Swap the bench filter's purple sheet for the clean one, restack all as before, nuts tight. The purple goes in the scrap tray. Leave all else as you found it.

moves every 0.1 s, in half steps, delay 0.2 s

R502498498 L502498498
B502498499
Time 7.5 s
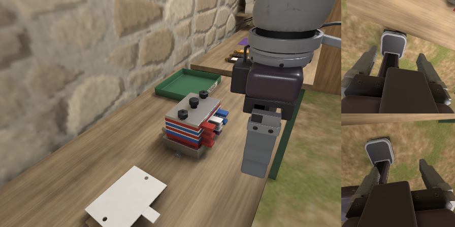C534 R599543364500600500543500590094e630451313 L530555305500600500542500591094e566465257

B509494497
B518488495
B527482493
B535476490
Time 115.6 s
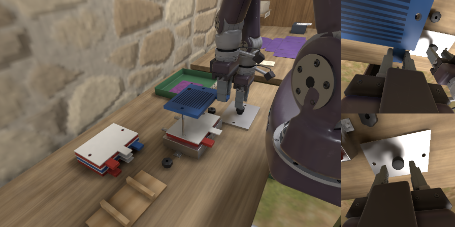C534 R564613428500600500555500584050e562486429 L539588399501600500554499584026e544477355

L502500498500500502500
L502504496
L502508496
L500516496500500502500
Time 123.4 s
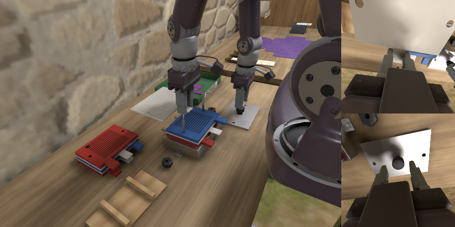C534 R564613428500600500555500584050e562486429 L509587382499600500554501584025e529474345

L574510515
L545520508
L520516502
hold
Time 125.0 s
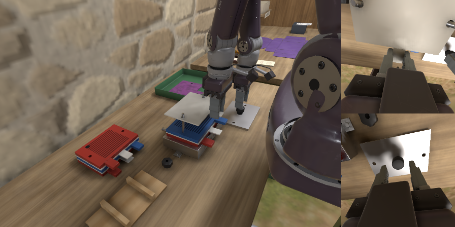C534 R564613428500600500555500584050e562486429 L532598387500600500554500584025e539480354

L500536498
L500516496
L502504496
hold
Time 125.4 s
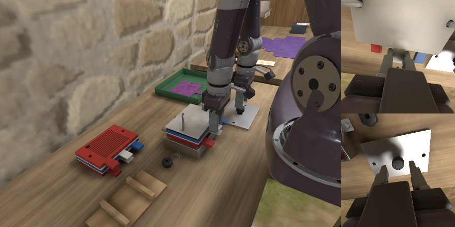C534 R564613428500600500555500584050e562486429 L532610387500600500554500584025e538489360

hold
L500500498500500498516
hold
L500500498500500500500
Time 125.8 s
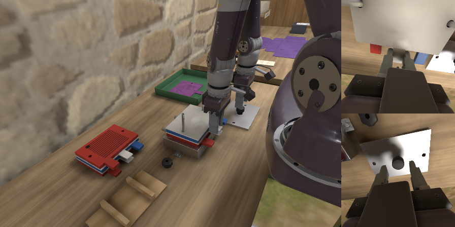C534 R564613428500600500555500584050e562486429 L532610387500600500554500584025e538489360

L502498498
L502494498
L502482498
L500464498
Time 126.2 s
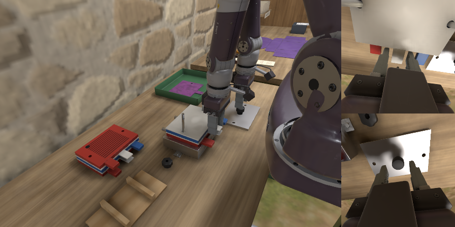C534 R564613428500600500555500584050e562486429 L532610387500600500554500584041e538490360

L500438498
L496414496
L481408490
L458416482
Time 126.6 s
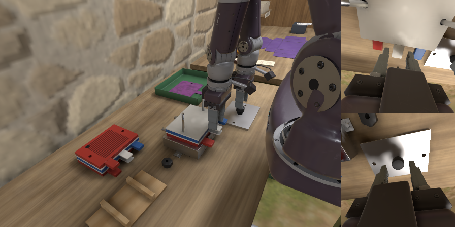C534 R564613428500600500555500584050e562486429 L532603387500600500554500584041e539484357

L429448472
L406480465
L394496460
L392500458
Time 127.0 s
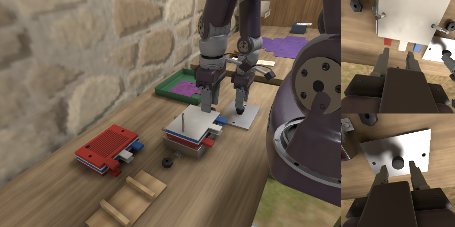C534 R564613428500600500555500584050e562486429 L523587384500600501554499584041e536473347

L394500458
L396500458
L394500458
L394500458
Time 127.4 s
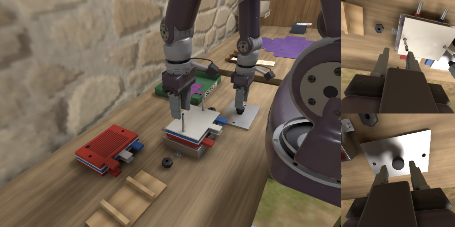C534 R564613428500600500555500584050e562486429 L501587376501600500554499584041e524473342

L392500458
L394500458500502500500
L394500458
L394504460
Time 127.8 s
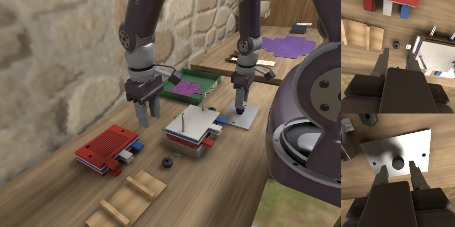C534 R564613428500600500555500584050e562486429 L478587368501600500554499584041e511477338

L404522463
L421546467
L452574480
L481592492
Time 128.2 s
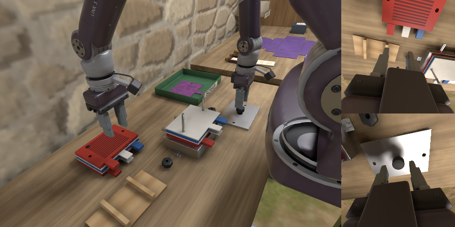C534 R564613428500600500555500584050e562486429 L456588360502600500555499584041e499484334

L500582496
L504560498
L502530498
L502510498500500502500
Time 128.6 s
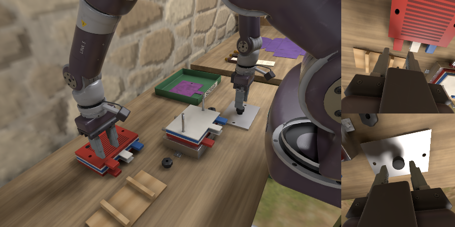C534 R564613428500600500555500584050e562486429 L450605358501600500555499584041e491497335

hold
hold
L502516500
L502534500
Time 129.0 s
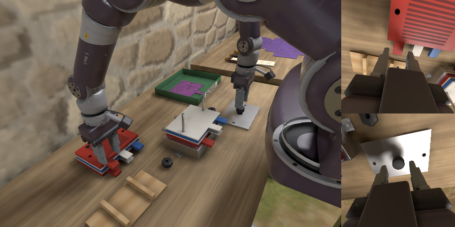C534 R564613428500600500555500584050e562486429 L450609358500600500555500584041e490500336

L502540498
L500532498
L502520498
hold
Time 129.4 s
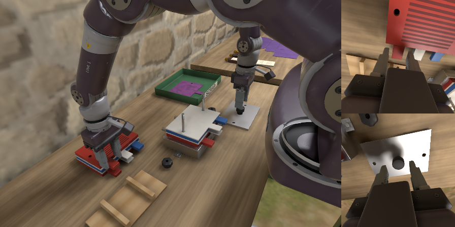C534 R564613428500600500555500584050e562486429 L450615358501600500555500584041e489505336

hold
hold
L500498500500500500460
hold
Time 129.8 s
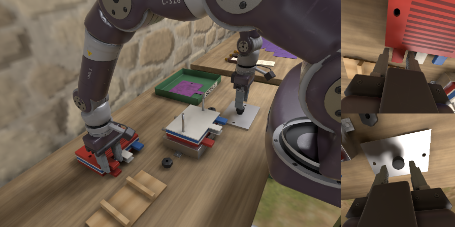C534 R564613428500600500555500584050e562486429 L450617358500600500555500584041e488507337

hold
L502498498
hold
hold
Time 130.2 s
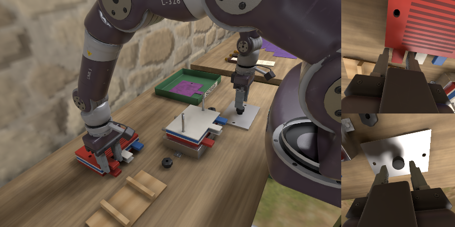C534 R564613428500600500555500584050e562486429 L450617358500600500555500584041e488507337

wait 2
L502494498
L502474498
L500446500
L500416502
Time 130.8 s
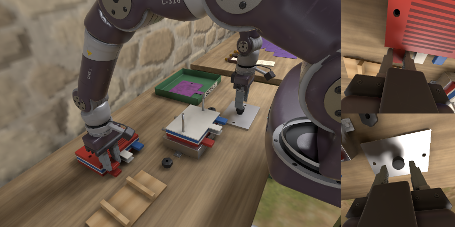C534 R564613428500600500555500584050e562486429 L450617358501600499555500584026e488507337

L502396500
L508386501
L520394504500500500500
L555422513
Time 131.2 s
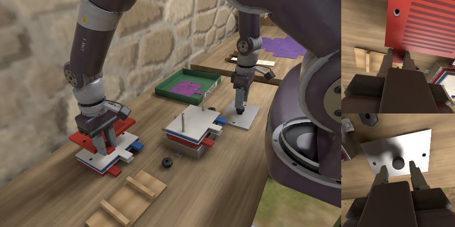C534 R564613428500600500555500584050e562486429 L450599358500600500555500584026e492495335

L588454522
L607480524
L611492526
L611498526
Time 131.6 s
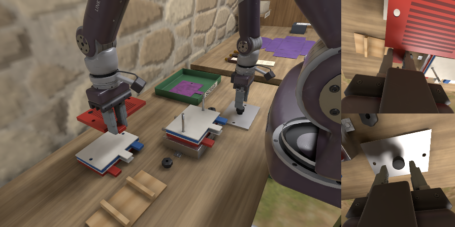C534 R564613428500600500555500584050e562486429 L463585361499600499555501584026e503481334

L613498526
L613498526
L613498526
L613498526
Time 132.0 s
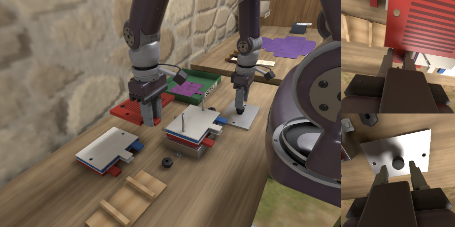C534 R564613428500600500555500584050e562486429 L486585367499600499555501584026e515474337

L613498526
L609498526
L601500523
L576510517
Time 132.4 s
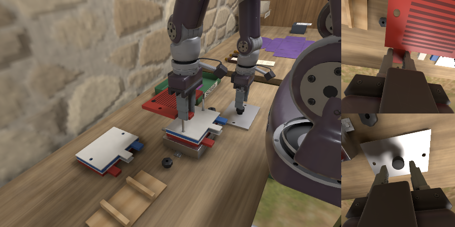C534 R564613428500600500555500584050e562486429 L510585372499600499555501584026e528470339

L547518510
L522514504502498500500
hold
L502498498502500500500
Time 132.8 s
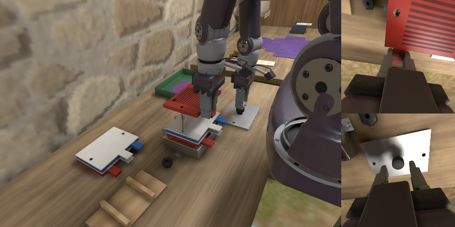C534 R564613428500600500555500584050e562486429 L524588375500600499555501584026e536471343

hold
hold
L500502498
L500506498502498502500
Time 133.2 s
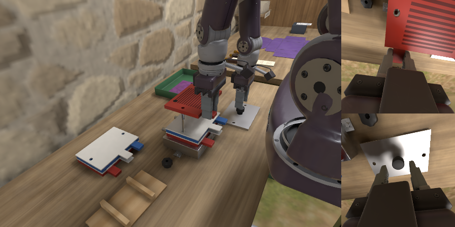C534 R564613428500600500555500584050e562486429 L524588375500600499555500584026e536471343

L500510498
L500514498
L500530498
L500546498
